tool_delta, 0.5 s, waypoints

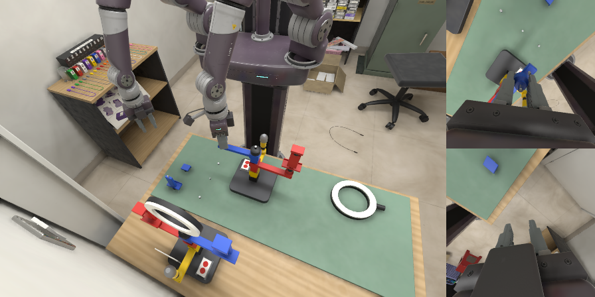R -357 568 590, 1 100 1, -90 1 -43, 33. L -57 548 465, 5 100 -3, -6 4 100, 27. Base. Camera 765, -8 78 62, 99 11 0

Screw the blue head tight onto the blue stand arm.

R501501500 L498514494500500497474 B500500500
